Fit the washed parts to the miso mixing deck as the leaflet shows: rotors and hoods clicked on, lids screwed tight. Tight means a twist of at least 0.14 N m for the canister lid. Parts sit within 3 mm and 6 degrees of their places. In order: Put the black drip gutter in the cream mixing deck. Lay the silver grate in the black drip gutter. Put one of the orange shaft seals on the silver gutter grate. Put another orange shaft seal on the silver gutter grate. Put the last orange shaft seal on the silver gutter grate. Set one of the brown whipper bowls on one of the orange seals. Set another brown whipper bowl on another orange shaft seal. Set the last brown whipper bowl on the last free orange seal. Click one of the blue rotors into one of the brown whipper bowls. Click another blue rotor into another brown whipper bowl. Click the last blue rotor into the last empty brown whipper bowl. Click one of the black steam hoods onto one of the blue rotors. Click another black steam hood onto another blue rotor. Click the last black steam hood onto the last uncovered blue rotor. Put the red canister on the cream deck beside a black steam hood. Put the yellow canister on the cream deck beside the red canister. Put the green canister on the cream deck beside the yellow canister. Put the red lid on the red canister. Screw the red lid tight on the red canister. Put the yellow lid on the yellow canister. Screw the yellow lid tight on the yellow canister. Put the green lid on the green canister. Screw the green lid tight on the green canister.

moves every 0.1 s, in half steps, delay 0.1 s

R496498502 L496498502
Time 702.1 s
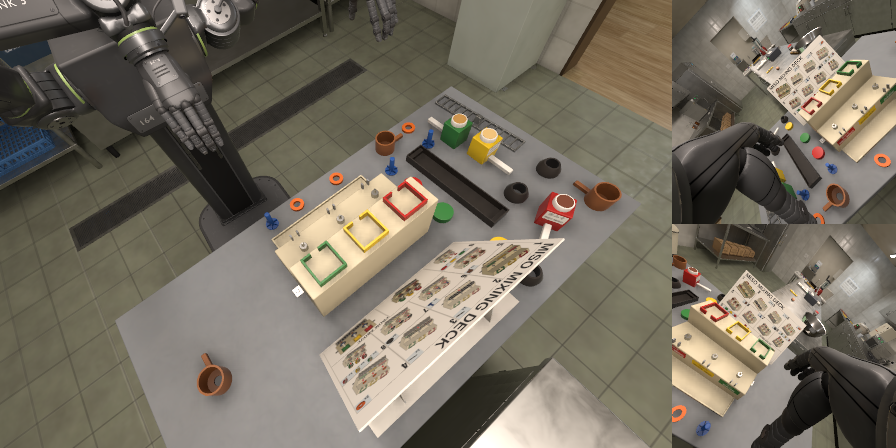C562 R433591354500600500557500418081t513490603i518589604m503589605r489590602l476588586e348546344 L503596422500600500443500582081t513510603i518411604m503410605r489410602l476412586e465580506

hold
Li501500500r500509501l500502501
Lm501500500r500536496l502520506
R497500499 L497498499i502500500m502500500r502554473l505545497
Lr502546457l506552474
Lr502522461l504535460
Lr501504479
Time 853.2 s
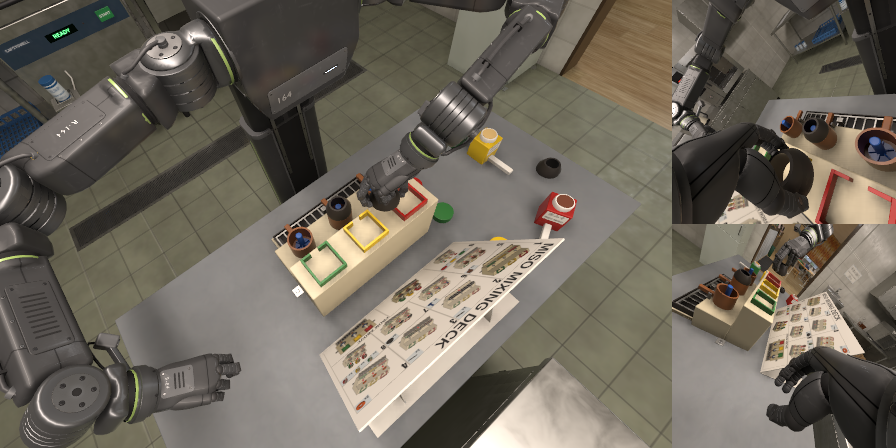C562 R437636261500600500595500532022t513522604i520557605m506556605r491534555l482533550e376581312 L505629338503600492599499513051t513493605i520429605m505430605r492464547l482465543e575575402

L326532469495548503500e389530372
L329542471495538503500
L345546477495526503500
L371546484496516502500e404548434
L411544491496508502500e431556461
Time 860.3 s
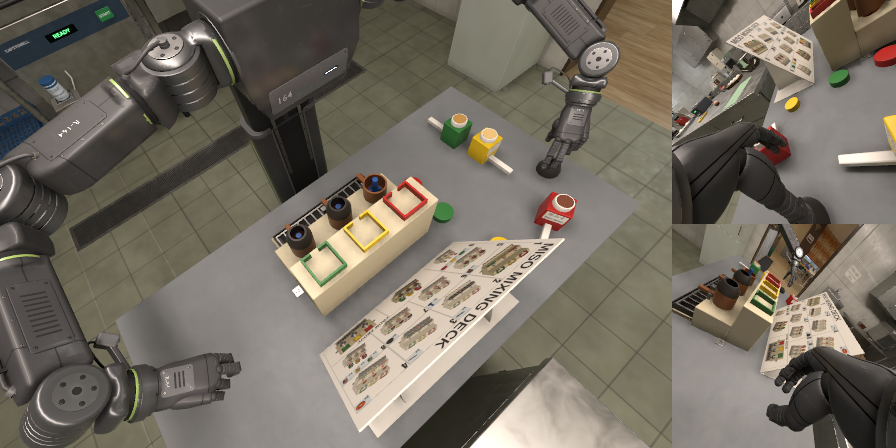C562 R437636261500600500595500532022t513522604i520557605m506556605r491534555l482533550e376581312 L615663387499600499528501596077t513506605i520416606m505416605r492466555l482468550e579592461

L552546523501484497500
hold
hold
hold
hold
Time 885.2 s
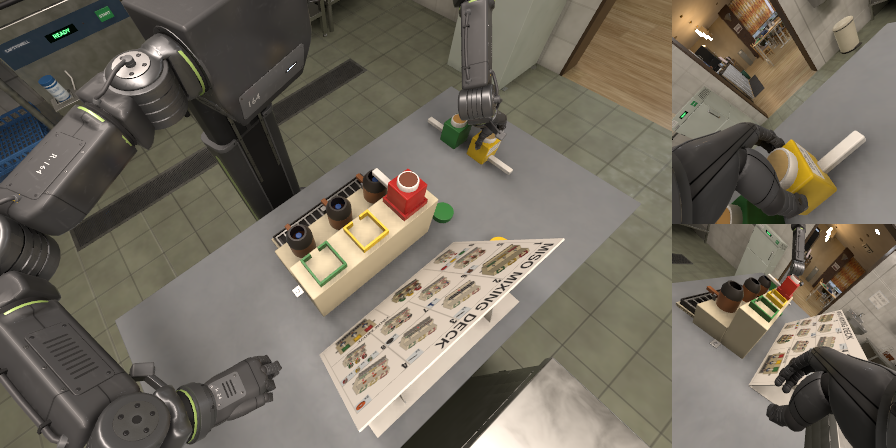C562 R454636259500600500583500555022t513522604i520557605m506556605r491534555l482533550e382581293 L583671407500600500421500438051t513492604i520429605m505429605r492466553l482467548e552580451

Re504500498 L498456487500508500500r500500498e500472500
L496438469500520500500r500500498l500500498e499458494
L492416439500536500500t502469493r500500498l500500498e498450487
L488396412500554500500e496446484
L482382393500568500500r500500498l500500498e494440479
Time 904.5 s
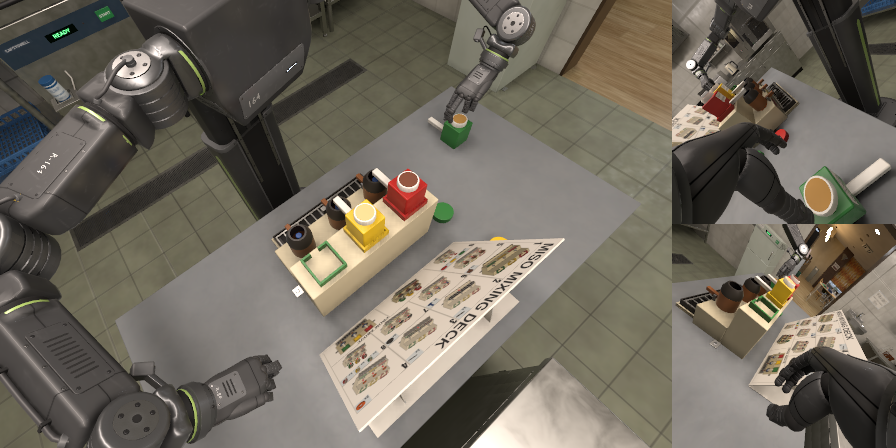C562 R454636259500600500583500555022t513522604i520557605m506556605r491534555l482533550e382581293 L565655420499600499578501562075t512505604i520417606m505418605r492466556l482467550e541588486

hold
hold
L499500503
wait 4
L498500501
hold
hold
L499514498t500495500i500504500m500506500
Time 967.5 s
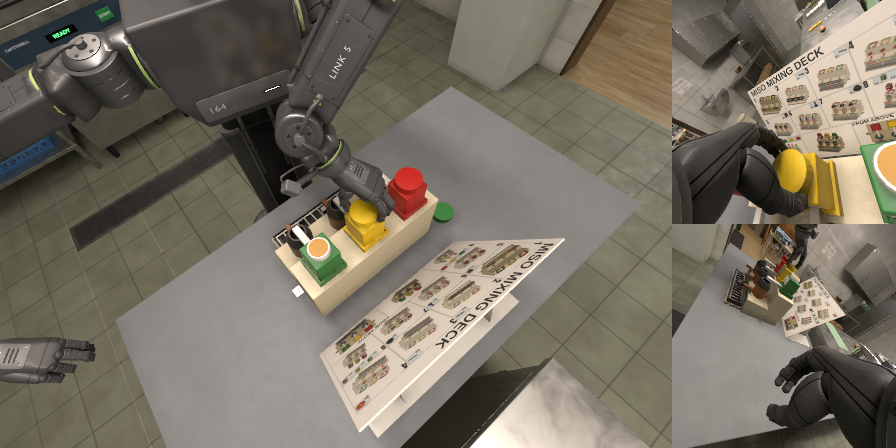C562 R372636268500600500600500506022t513522604i520557605m506556605r491534555l482533550e326581334 L499625328500600500407500538051t513492605i520430605m505429605r492466555l482467550e519530372

L498500505501644502500t500490499i500505500m500506500r500500499l500500499e662584591
L500500504498648501500t500482497i499510499m500511498r500500498l500500498e681630611
L503500505496650502500t501476496i499513499m500514498l501500498e663654624
L504500504496648500500t501478496i499513499m500514497r500500497l501500498e619634617
L506500504498644501500t502477495i499514498m500515497l501500498
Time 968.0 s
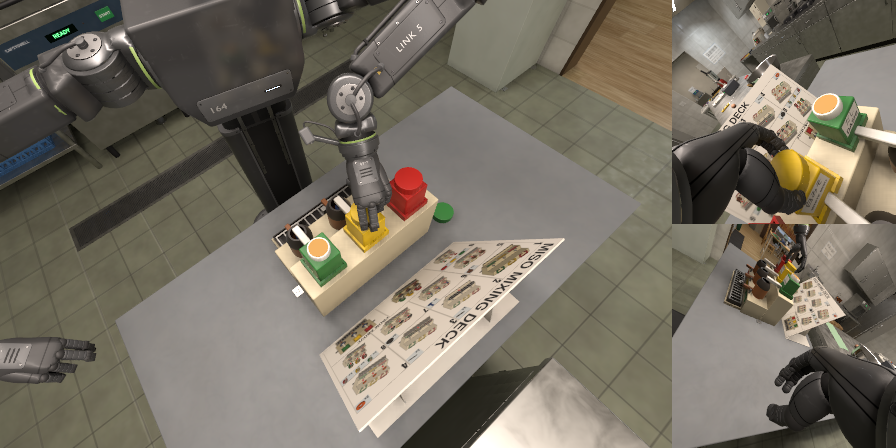C562 R372636268500600500600500506022t513522604i520557605m506556605r491534555l482533550e326581334 L498625329500600503485497599046t513489604i520431605m505429605r492467553l482467548e547546390

L505500502496634502500r500500498e537546560
L504498498496626504500r500500498l500500498e524550530
L504498498496622504500r500500498l500500498
L504498498497626504500
L502498499500636504500t501475495i499512499r500499498l500500498
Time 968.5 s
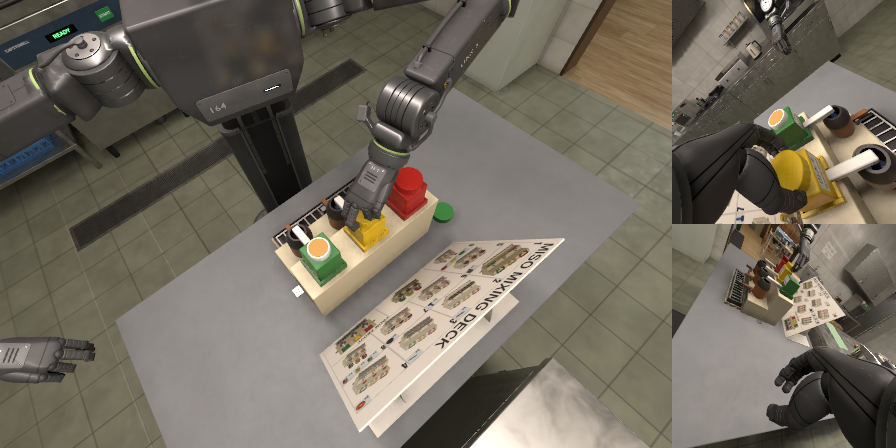C562 R372636268500600500600500506022t513522604i520557605m506556605r491534555l482533550e326581334 L499626329502600501570497571046t514489604i520432605m505430605r492467550l482467545e557560402

L500498500500644504500
L498498501501650506500e469540406
L496500502501650506500e453516392
L496498502503636505500t499475495r500499499l500499499e441480395
L496498500502594504500
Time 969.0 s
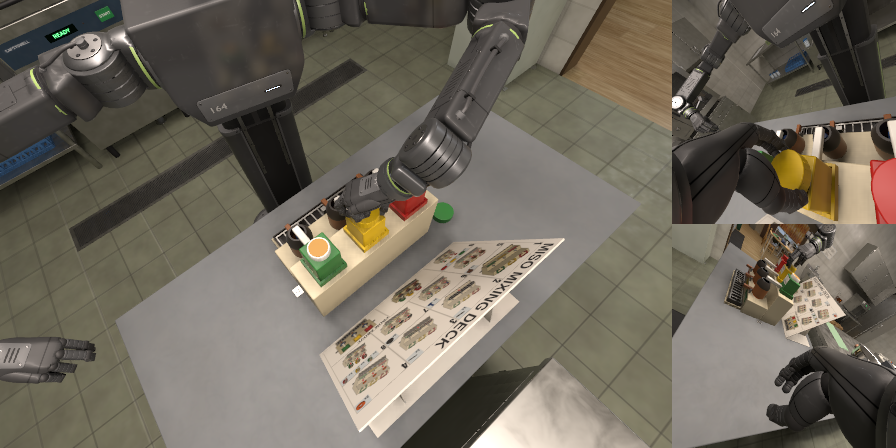C562 R372636268500600500600500506022t513522604i520557605m506556605r491534555l482533550e326582334 L499626329501600499597499477046t515489604i521432605m505430605r492466548l482467544e554570388

hold
hold
Lt499476495r499499499l500499500
hold
Lt499478496i499511499m500512498
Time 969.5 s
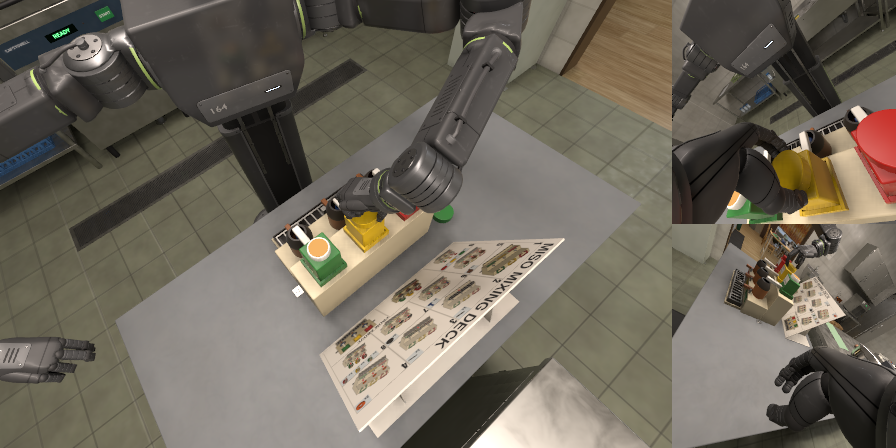C562 R372636268500600500600500506022t513522604i520557605m506556605r491534555l482533550e326582334 L499626329500600500586499449046t514490604i521432605m505431605r492465547l482465543e548566379

L499498503500502500500t499490499i499505500m500505499
L499498503500506500500t501500500i500499500m500499500r501501501l500501500e494492492
L499500503501504502500t500501500i500499500e491484491
L499500503501498502500t500501500i500498500m500498500e493482495
L501500502500462500500t499501500i500498500m500498500e510486520
L501498502500416500500t499503500i500496500m500496500
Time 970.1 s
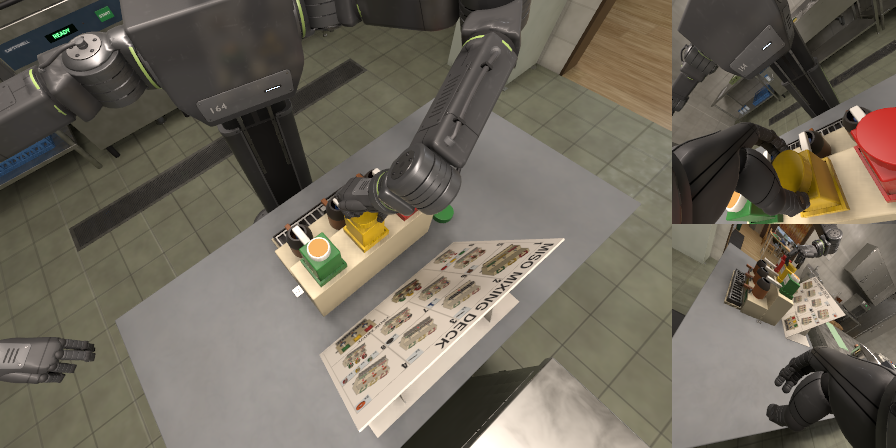C562 R372636268500600500600500506022t513522604i520557605m506556605r491534555l482533550e326581334 L499626329500600500585500447050t515492604i521430605m505429605r492465548l481466543e547564379

L502498504500378500500t499503500m500498500
L503498505500360500500e544480597
L503498505498354501500m500501500r500500502l500500502
L500496504496354502500t499500500l501501503e518456581
L497496504497364504500t499499500i499500500r499501505l501501505e502442557
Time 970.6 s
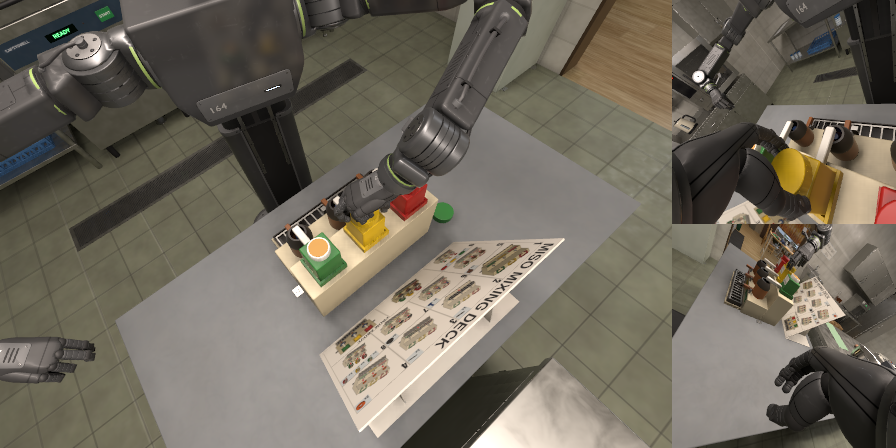C562 R372636268500600500600500506022t513522604i520557605m506556605r491534555l482533550e326581334 L499626329503600501597497522057t514496604i521427605m505426605r492465548l481466543e554560393

L495494503496380504500l501501504e493448535
L494496505497394504500t499499500r500501504e498480519
L496498504496390502500r500500502e512528505
L498496501496374500500r500500502l500500501
L503494496494358501500l500500501
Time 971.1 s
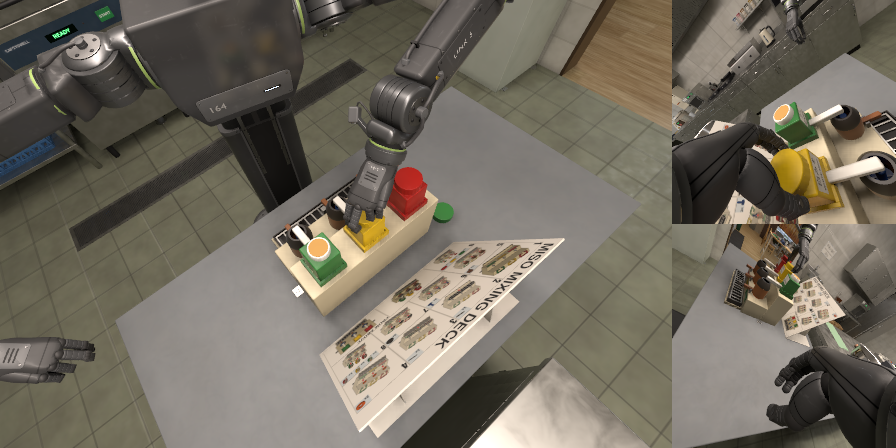C562 R372636268500600500600500506022t513522604i520557605m506556605r491534555l482533550e326581334 L499626330501600503546497589056t513495604i520426605m505427605r492466554l482467548e555554401

L500494496493352499500e461488408
L499494498495350498500e420438384
L497496499496350497500e374390373
L500496500497350495500e335366379
L502496504499350494500e307366400
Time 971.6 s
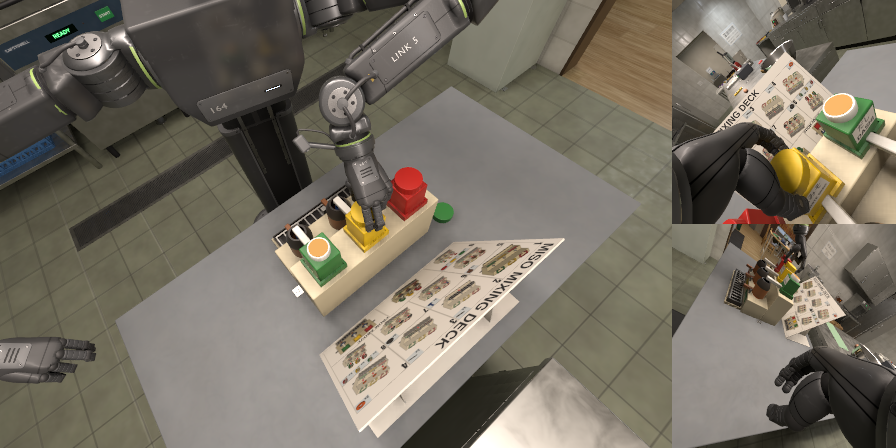C562 R372636268500600500600500506022t513522604i520557605m506556605r491534555l482533550e326582334 L498626329498600502457497590056t513495604i520426605m505426605r492466555l482467549e546549385

L504494504499378494500e334400431
L504494504499422494500
hold
hold
hold
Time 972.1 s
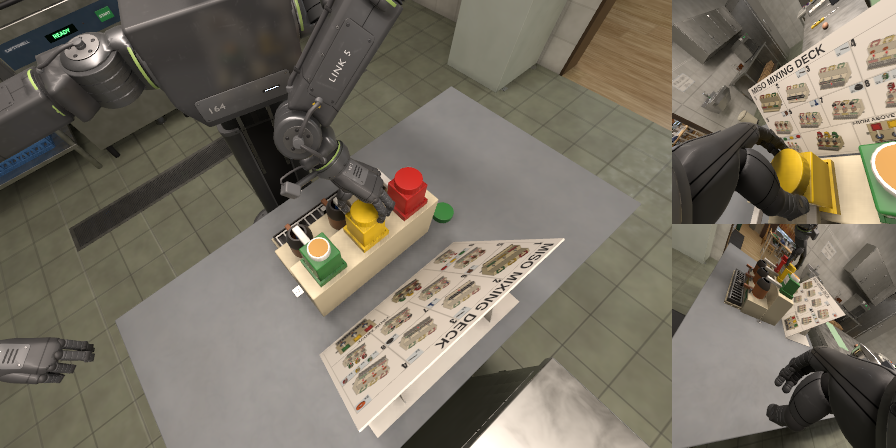C562 R371636268500600500600500506022t513522604i520557605m506556605r491534555l482533550e326581334 L498626329500600500404500527056t513495604i520426605m505426605r492466555l482467549e519531371

hold
L499498503500508500500t500496500i500503500m500503500l500500501
L499498503500522500500t500495500i500505500m500505500
L502498504500556500500t500495500m500501500e522492527
L502500504500592500500t500495500i500499500m500499500e561502546
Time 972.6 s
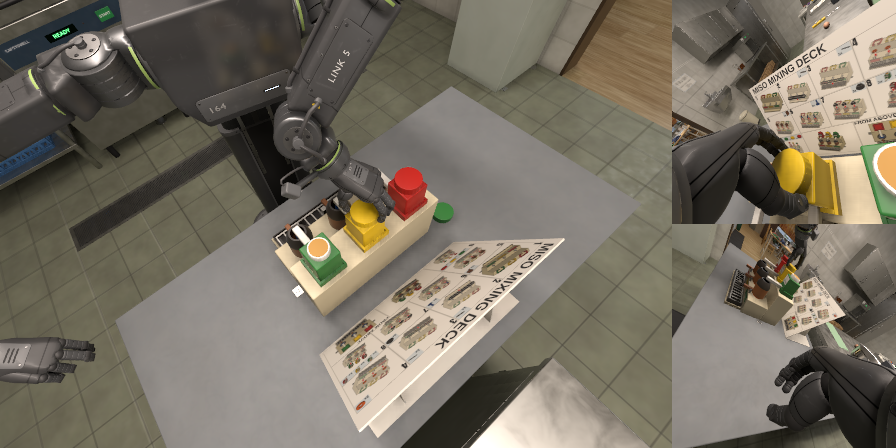C562 R372636268500600500600500506022t513522604i520557605m506556605r491534555l482533550e326581334 L499626329500600501405500530052t513492604i520428605m505428605r492466555l482467550e519531371

L500500504501618502500i500501500m500503500e613540565
L500500504499630503500t500486499i500506500m500508499r500500498l500500498e654584584
L502500504499634503500t500479496i499512499m500513497l501500498e667620602
L504500504496634502500t501477496i499513499m500515497r500500497e648636614
L504500504496634500500t501476495i499513499m500515497l501499498e613626611
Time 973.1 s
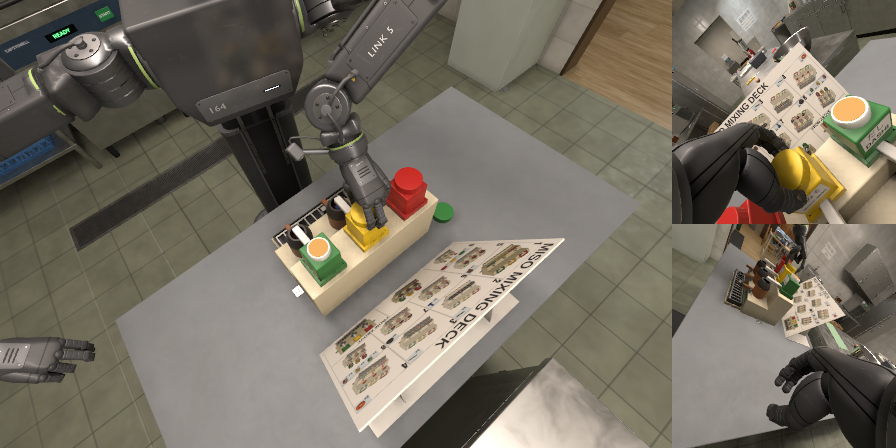C562 R372636268500600500600500506022t513522604i520557605m506556605r491534555l482533550e326581334 L498626329500600502453498588046t513488605i520430605m505429605r492466554l482467549e540540385

L504500504497634499500r500500498e580602597
L504500503498630501500r500500498l500500498e548570570
L503500501497624504500r500500498l500500498
L504498498496592504500
L503496496494554505500r500500498l500500498
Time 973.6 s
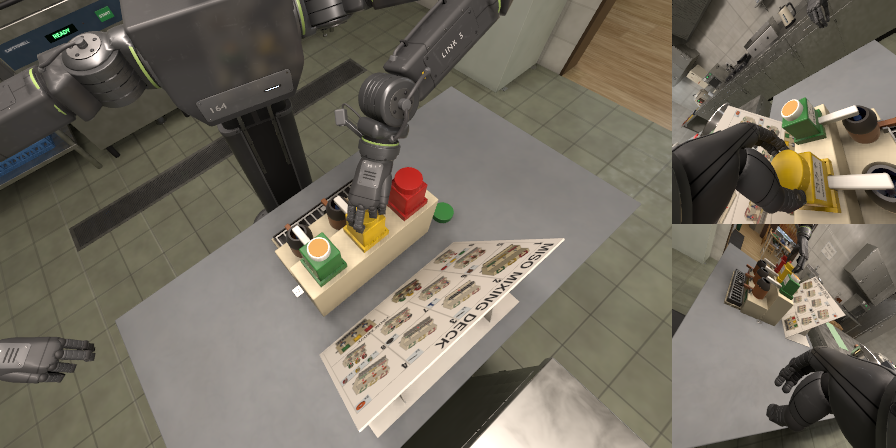C562 R372636268500600500600500506022t513522604i520557605m506556605r491534555l482533550e326581334 L499626329502600503543497590045t513488605i520431606m505430605r492466551l482467546e557559402

hold
L500498500
Li499511498r500499498l500499499
L501498502500500500500
hold
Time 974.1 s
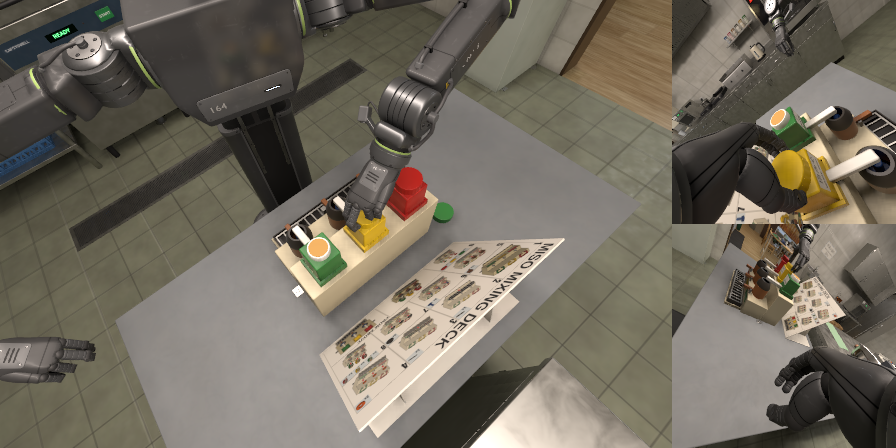C562 R372636268500600500600500506022t513522604i520557605m506556605r491534555l482533550e326581334 L499626329500600500563500578045t513489605i520432606m505430605r492466548l482466544e557561403

hold
L499500503500522500500
L499500503500544500500
L499500503500562500500
L501498502498570501500
L500498500499572503500
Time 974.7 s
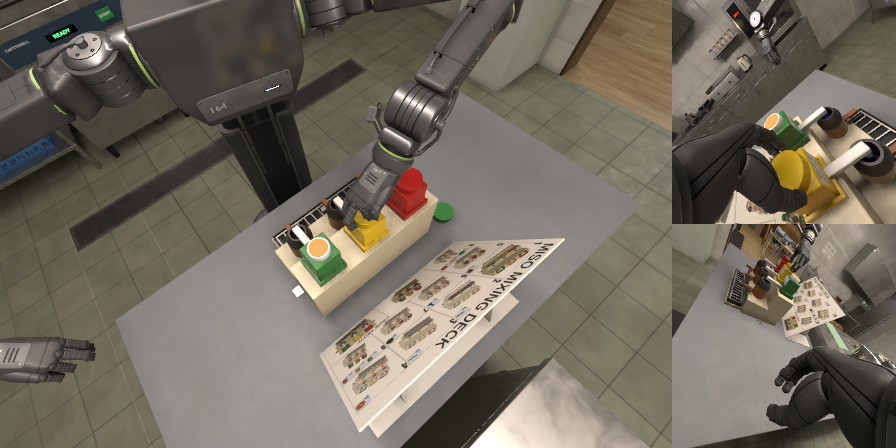C562 R372636268500600500600500506022t513522604i520557605m506556605r491534555l482533550e326581334 L499626329501600501576499564045t513489605i520432605m505430605r492465548l482466544e558563402

L498498501499572503500
L498498501501572502500
L499500503501572502500
L497500504501572502500t498475494r500499499l500499499e481512449
L497500504500572500500
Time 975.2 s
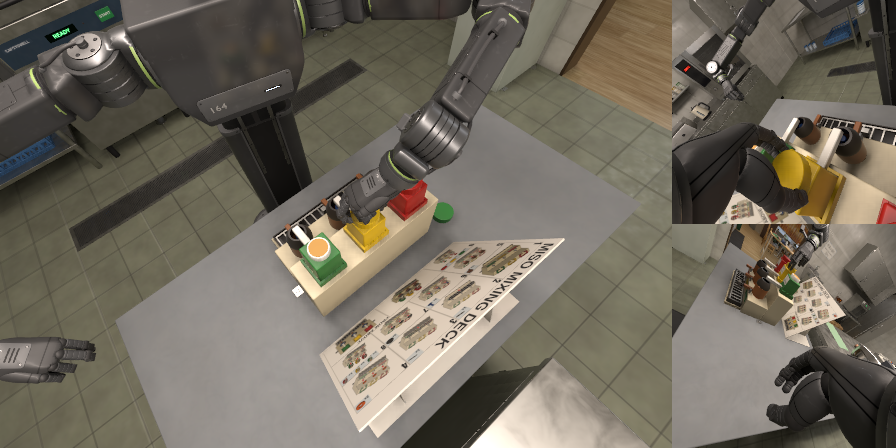C562 R372636268500600500600500506022t513522604i520557605m506556605r491534555l482533550e326581334 L499626329501600500598499519045t515489605i520432605m505431605r492465548l482466544e557569395

L498498501500572500500
L498498501500574500500
L496498502501574502500t495475494m501512497r499499500e469496442
L497498504501570502500e465482444
L498498505500552500500t488475494
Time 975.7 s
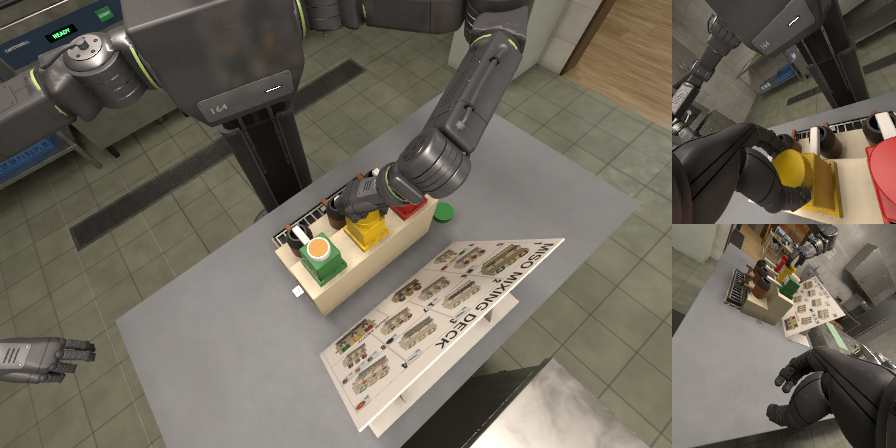C562 R372636268500600500600500506022t513522604i520557605m506556605r491534555l482533550e326582334 L499626328500600500595500469045t520489604i519431605m504432605r492464547l481465543e552571384

L500498504500494500500t484475494e502502504
Le509510513
L502502499t486477494i500508499m502513497
hold
hold
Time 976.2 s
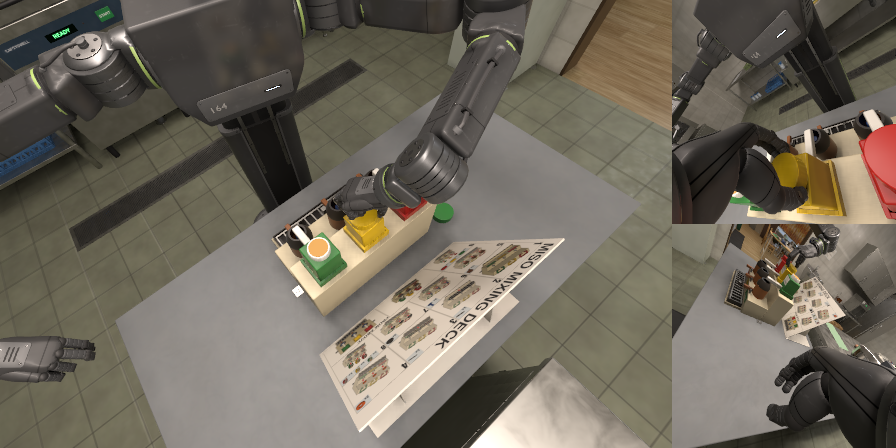C562 R372636269500600500600500506022t513522604i520557605m506556605r491534555l482533550e326582334 L499625329500600500592500462043t516487604i520434605m505430605r491464547l481465543e551570383

Lt495482497i499506500m500512498
L498502501t496493499i499502500m500505499
Lt500501500i500499500m499500500e497496495
Li500499500m500499500
Lt499501500i500498500m500498500
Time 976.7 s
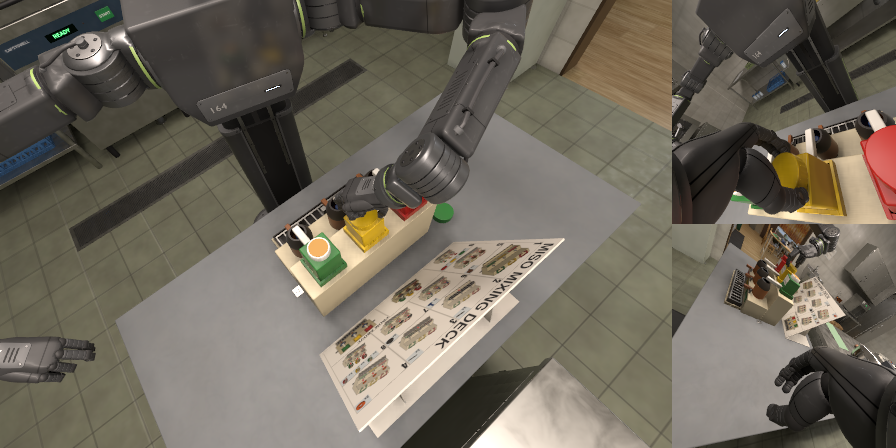C562 R372636268500600500600500506022t513522604i520557605m506556605r491534555l482533550e326582334 L499625329500600500593500463046t517489604i521432605m505429605r491464547l481465543e551570383

L501500502t498502500i500498500m500498500
Lt498506500i500495500m500495500r500500501l500500501
Lt497510500i499492500m500492500r500501504l500501503
Lt497508500m500494500r500501503l501502504
Lt497504500i499497500m500499500r500502505l500501503
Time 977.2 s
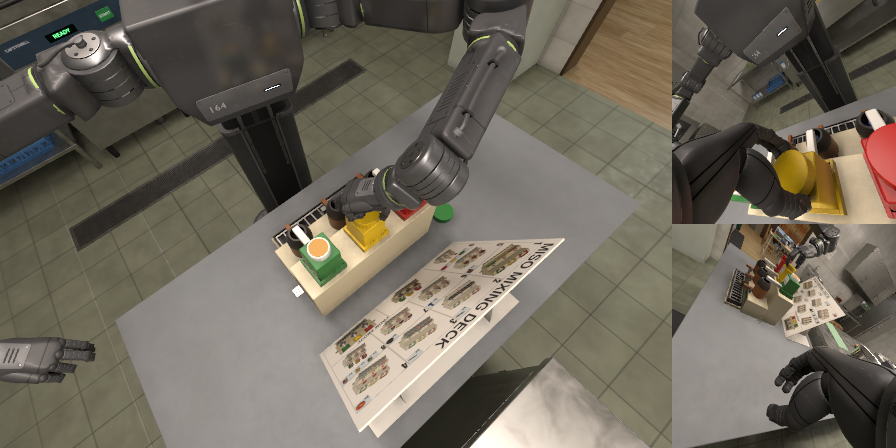C562 R372636268500600500600500506022t513522604i520557605m506556605r491534555l482533550e326581334 L499625328500600500593500463060t515497604i520425605m505422606r491465549l481465544e551569382

L503500505t498500500m500503500r500500503l501501504
Lt499498500i500501500m500504500r500499503
Lr500500502l501501502
Ll500500501
Ll500500501
Lr500500501l500500501
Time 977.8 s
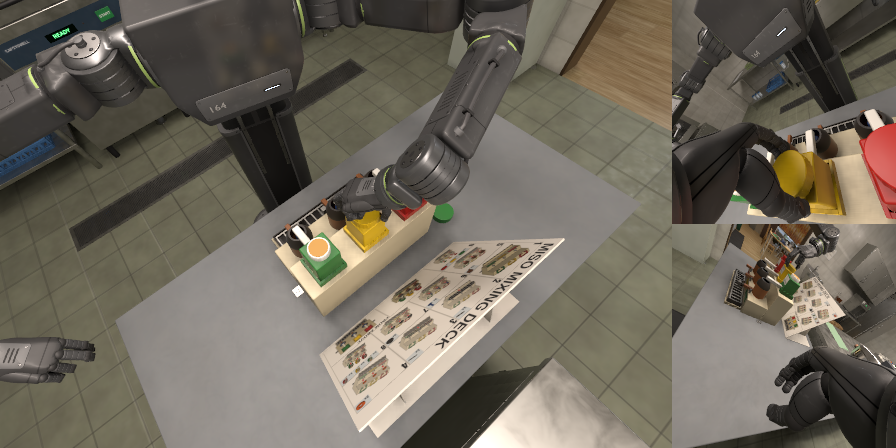C562 R372636268500600500600500506022t513522604i520557605m506556605r491534555l482533550e326581334 L499626329500600500593500463060t512497604i520424605m505424606r491466554l482467549e551569383

Lr500500501
L501488502t500505500i500495500m500495499
L501468502t500506500i500494500m500494499r500501501e496478502
L505446502500496500500t500506500m500494500e496462506
L513428503500490500500e499452516
L534432501500470500500e511462535
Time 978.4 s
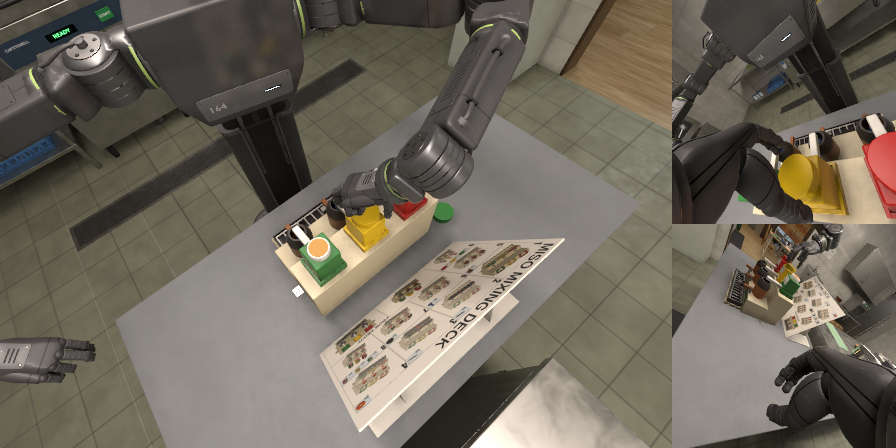C562 R372636268500600500600500506022t513522604i520557605m506556605r491534555l482533550e326581334 L500620328500600500593500464072t512503604i520418605m505418605r491466556l482467550e551566383

L564456499500442500500e526476565
L593486503500414500500e540500594
L612510509500396500500
L616530518500384500500
L613546529500380500500
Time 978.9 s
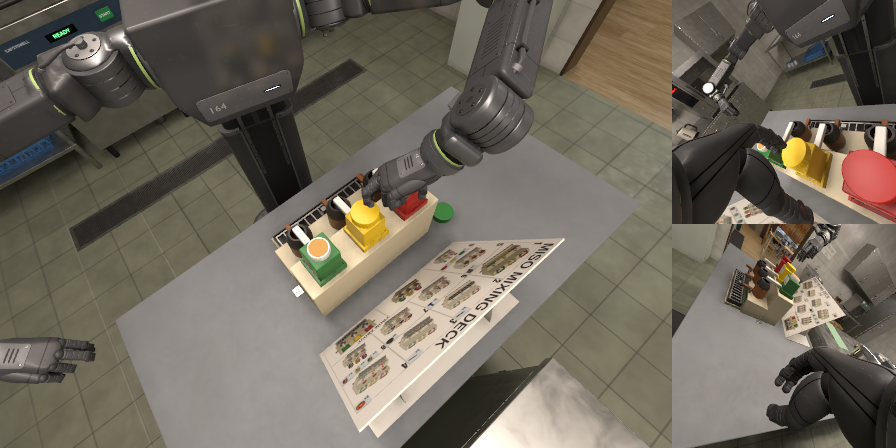C562 R372636268500600500600500506022t513522604i520557605m506556605r491534555l482533550e326581334 L515615329500600500599500513073t512504604i520418605m505418605r491467556l482467550e556562397

L606564541498378501500
L597584552498378501500
L588604564497380499500
L579624573499382498500
L567638581499388498500
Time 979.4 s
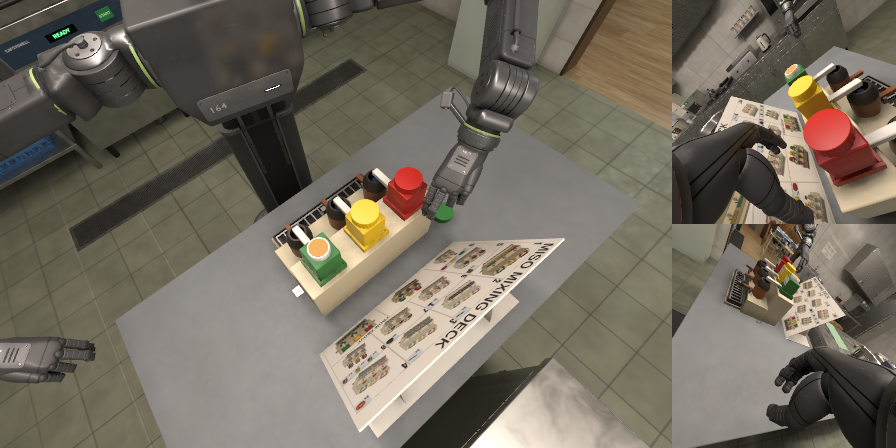C562 R372636268500600500600500506022t513522604i520557605m506556605r491534555l482533550e326581334 L536631338500600501553499585073t512504604i520418605m505418605r491467556l482467550e561571425

L557646583497396499500
L546650582497406499500
L536650581497416499500
L527632572497432499500e496528509
L519602555497452499500e498522496
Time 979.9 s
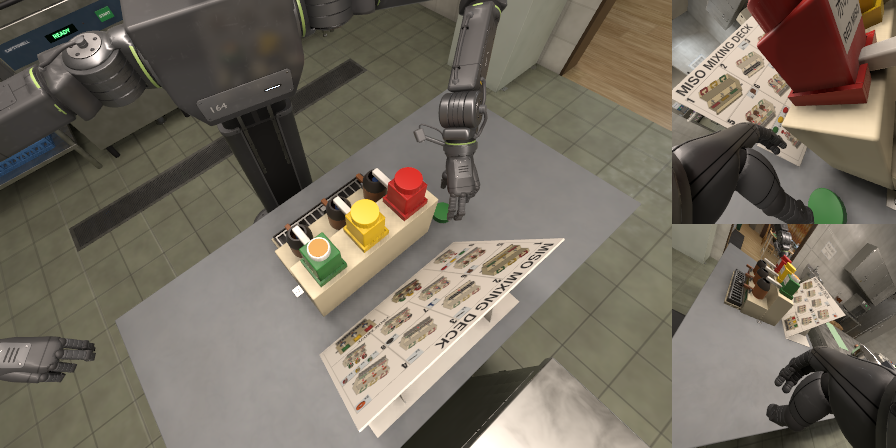C562 R372636268500600500600500506022t513522604i520557605m506556605r491534555l482533550e326581333 L547661354500600501485499599073t512504604i520418605m505418605r491467556l482467550e559582441

L512566537499470498500e499516494
L505534520500484500500
hold
hold
hold
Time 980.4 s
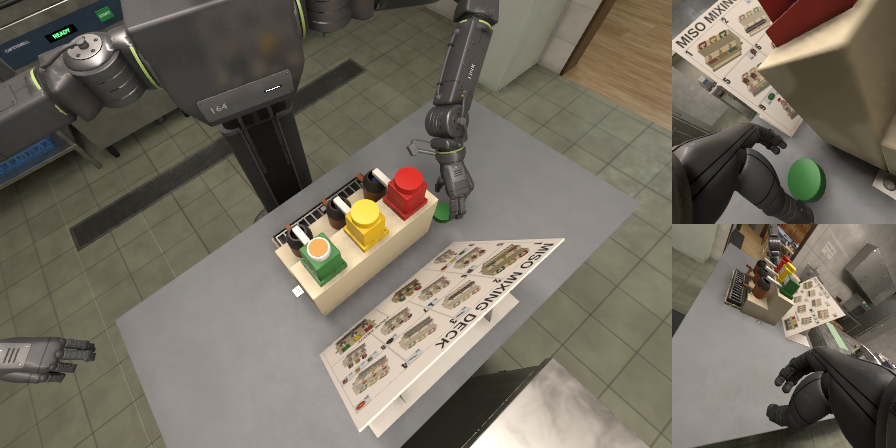C562 R372636268500600500600500506022t513522604i520557605m506556605r491534555l482533550e326582333 L549672360499600500467500595073t512504604i520418605m505418605r491467556l482467550e559585441

hold
hold
hold
L500500500
hold
hold
L498500501
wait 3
L500510500t500494500i500505500m500505500
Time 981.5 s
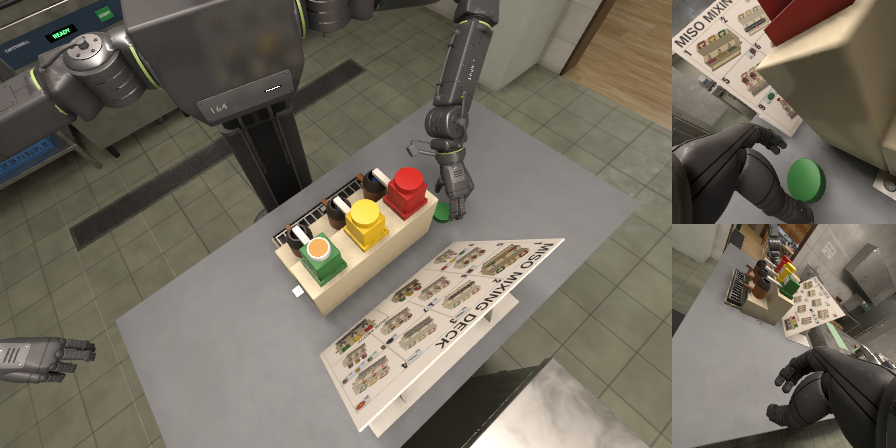C562 R372636268500600500600500506022t513522604i520557605m506556605r491534555l482533550e326582333 L549673360500600500467500595073t512504604i520418605m505418605r491467556l482467550e559585441

L500522500
L500538500499498498500t500494500i500505500
L500546500t500495500i500505500m500505500
L499542503t500494500i500505500m500505500
L499532503i500505500m500505500
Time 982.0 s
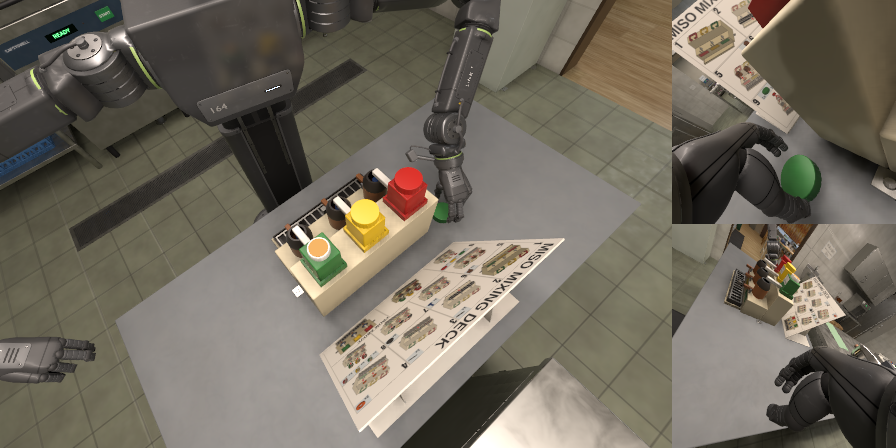C562 R372636268500600500600500506022t513522604i520557605m506556605r491534555l482533550e326582333 L549678359500600500467500594061t513497604i520424605m505423605r491467556l482467550e560586437

L499518503t500495500i500505500m500505500
Lt500495500i500505500m500505500
Li500501500m500505500
Lt500501500m500505500
Lt501492500i500504500m500504499r500500499
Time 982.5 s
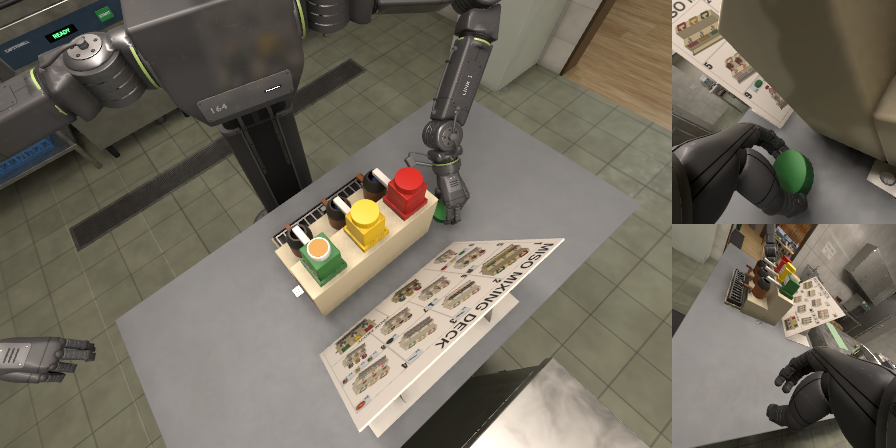C562 R372636268500600500600500506022t513522604i520557605m506556605r491534555l482533550e326582333 L549682359500600500467500594050t512492604i520429605m505430606r491467556l482467550e560588434

Lt501482498i499509499m500507498r500500498l501500498
Lt502473495i499513499m500510497r500500497
Lm500511498
L499490503t502474495i499513499m500513498r500500498l501500498
L499472503t501475495m500513497r500500498
L501446502i499514498r500500498l500500498
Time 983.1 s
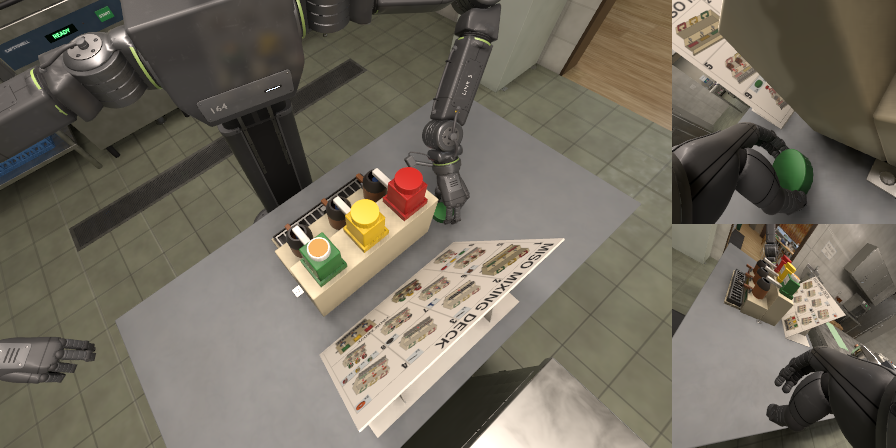C562 R372636268500600500600500506022t513522604i520557605m506556605r491534555l482533550e326582333 L549681359500600500467500594046t513490604i520431605m505431605r491467553l483467547e560588434

L501418502
L500398500r500500498l500500498
L498386501
L498378492500498500500
L496368473500496500500r500499498l500499498
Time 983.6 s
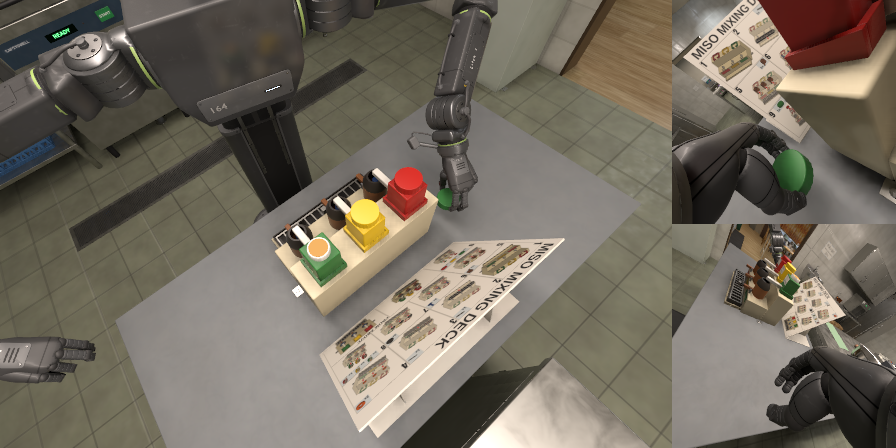C562 R372636268500600500600500506022t513522604i520557605m506556605r491534555l482533550e326582333 L549663359501600499466501594046t512490604i521432605m506431605r492467550l482467545e558584445

L491352442501488502500
L484336405501478502500
L474336377501470502500
L462350360500464500500
L446378355500458500500t503474495r500499499l500499499e510440305
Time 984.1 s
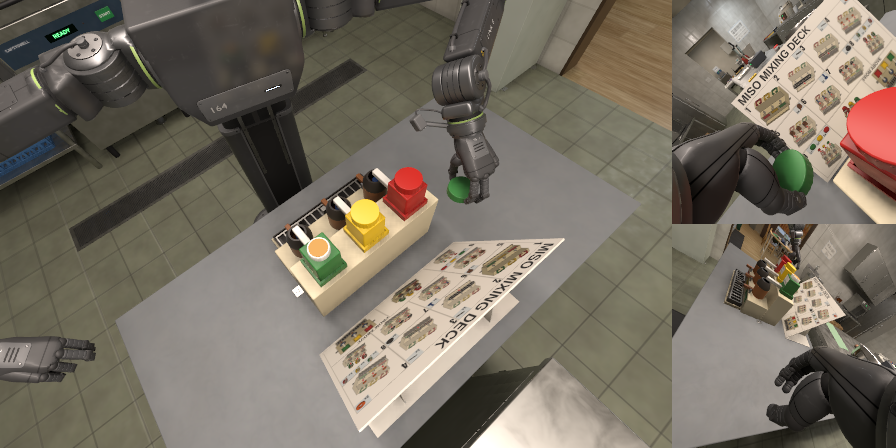C562 R372636268500600500600500506022t513522604i520557605m506556605r491534555l482533550e326582333 L547632343500600500454500589046t512490604i521432605m506431605r492466548l482466543e560580439

L427406358500454500500e487418294
L407428368500450500500e454390291
L387444382499446498500e421376298
L370460404499442498500r500499500e383362310
R499496503 L352474428499442498500e353364330
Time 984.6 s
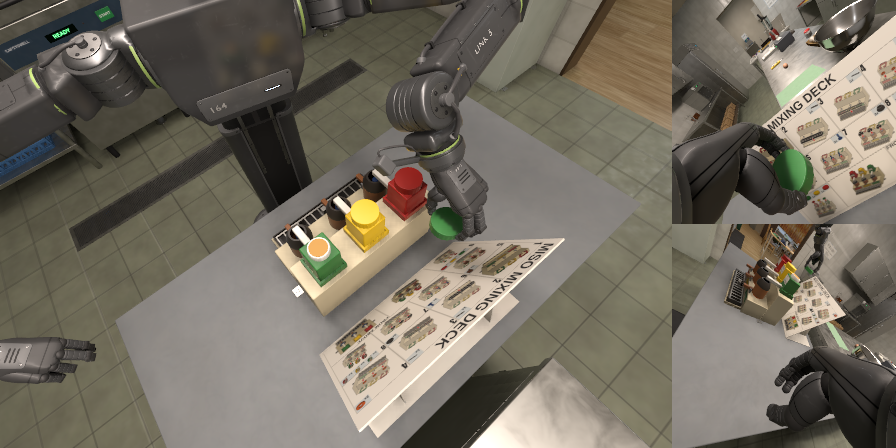C562 R372636268500600500600500506022t513522604i520557605m506556605r491534555l482533550e326581334 L530615315499600501427498568046t513490605i521432605m506431605r492465547l482465542e557562398

L339488455499444498500e331376354
L332502481499446498500e314396378
L332514503499450498500e305414405
L336522521500454500500e303432428
L358522528500462500500e340464448
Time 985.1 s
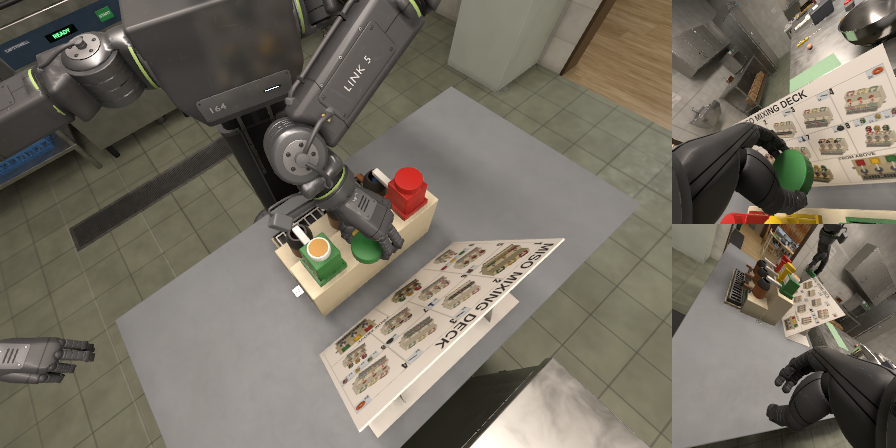C562 R372636268500600500600500506022t513522604i520557605m506556605r491534555l482533550e326581334 L496615307499600501406499535046t513490605i521432605m506431605r492464547l482465542e523538368

L387520529499472503500e394494461
L428520525501482502500e445514471
L463522516e478522478
L486518507
hold
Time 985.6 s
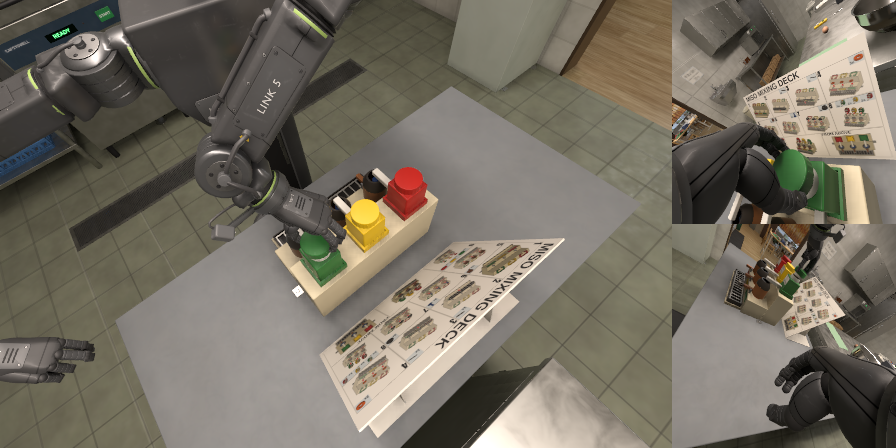C562 R372636268500600500600500506022t513522604i520557605m506556605r491534555l482533550e326581334 L478619311499600501402499519046t513490605i521432605m506431605r492464547l482465542e501534360

L499504503
hold
hold
hold
hold
hold
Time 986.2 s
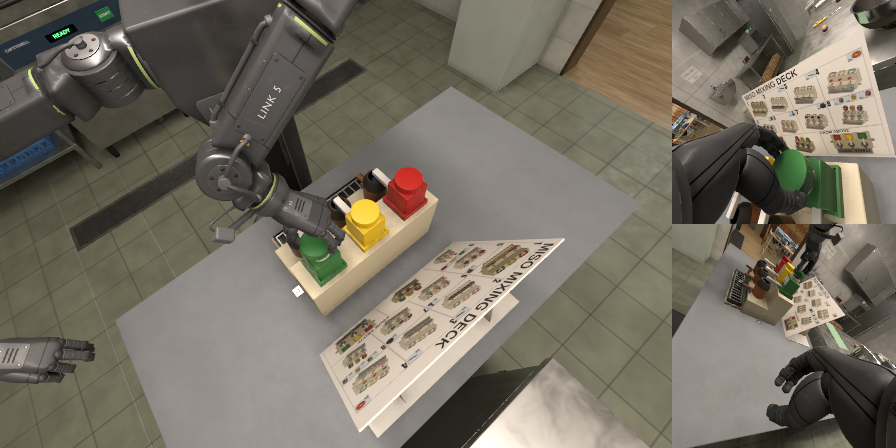C562 R372636268500600500600500506022t513522604i520557605m506556605r491534555l482533550e326581334 L477620311499600501402499519046t513490605i521432605m506431605r492464547l482465542e501536359

L500500504498500501500
L501504506
L504506507e507508496
L503510505498500501500e508512494
L502512504e507514492
L502514504e504514491
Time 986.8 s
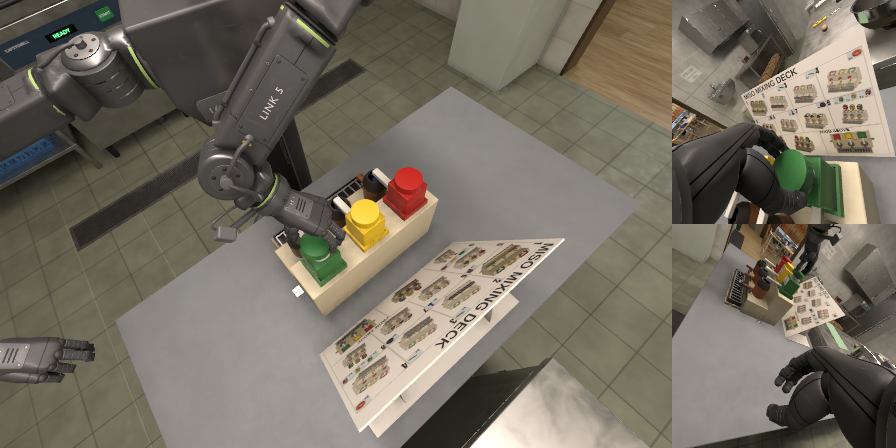C562 R372636268500600500600500506022t513522604i520557605m506556605r491534555l482533550e326581334 L478622312498600500402498519046t513490605i521432605m506431605r492464547l482465542e502536359

L502512504
hold
hold
hold
hold
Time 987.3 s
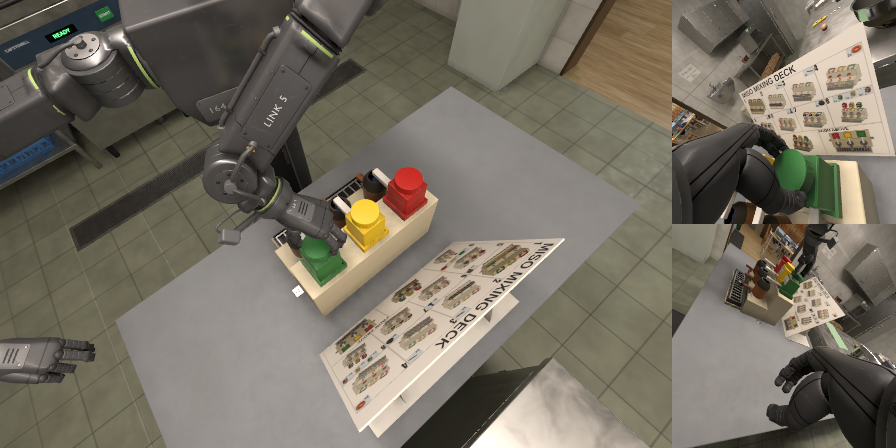C562 R372636268500600500600500506022t513522604i520557605m506556605r491534555l482533550e326581334 L478624312498600500402498519046t513490605i521432605m506431605r492464547l482465542e503538358

L500500504500546500500e512484514
L500500504500592500500
L501500506500628500500t500474494i498513498m500511498
L499500507501640502500e623524541
L501500506501644502500e645548548
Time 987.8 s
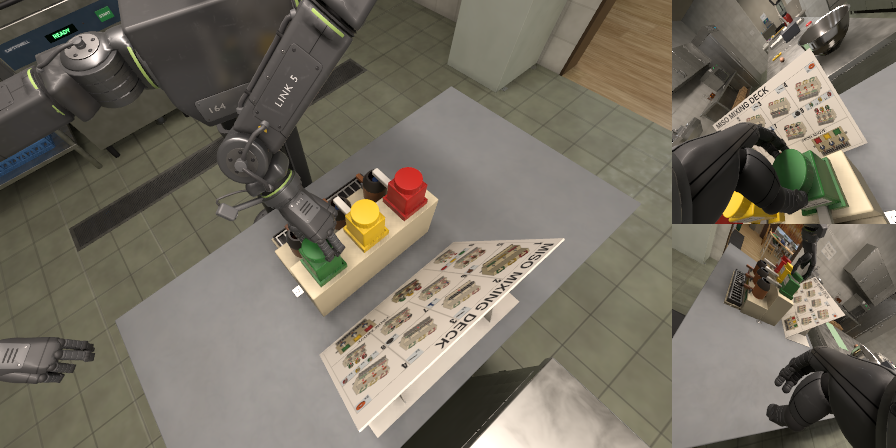C562 R372636268500600500600500506022t513522604i520557605m506556605r491534555l482533550e326581334 L478624312499600501422499563046t514490605i520431605m505431605r492464547l482465542e508535362

L501500506498644501500
L504500507498646501500t500476495m500513498e612536563
L502502508500644500500e592532559
L502502508500634500500e568528547
L504502507499620503500e552532532
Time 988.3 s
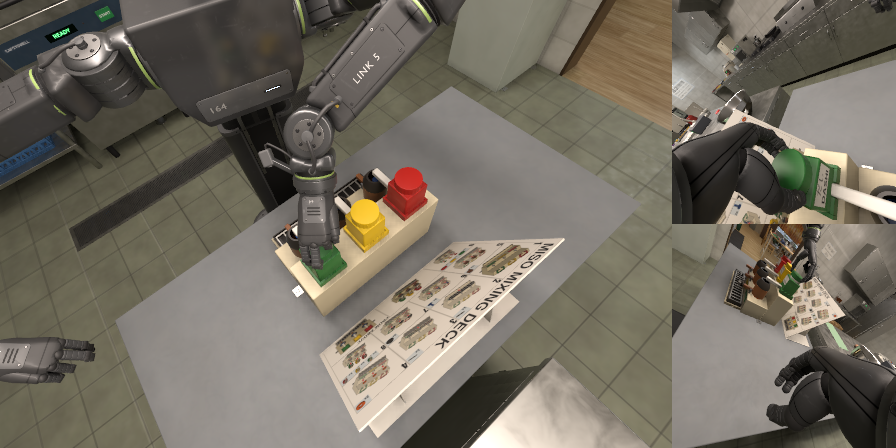C562 R372636268500600500600500506022t513522604i520557605m506556605r491534555l482533550e326581334 L478624312501600503514497599046t512489604i520430605m505430605r492464547l482465542e532542373

L504500504499610503500e546550517
L504500503499604503500
L504500503499606503500
L504502503501614502500
L504502503503626501500e503612461
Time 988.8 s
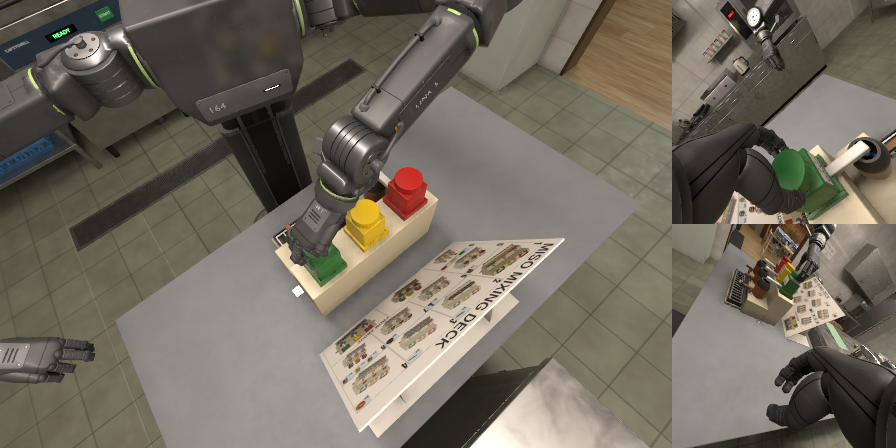C562 R372636268500600500600500506022t513522604i520557605m506556605r491534555l482533550e326581334 L478624312503600500580498560046t512489604i520430605m505430605r492464547l482465542e543554377

L504500503503636501500
L502500504504644503500e446564427
L502500504502622504500
L502500504502578504500e454512453
hold
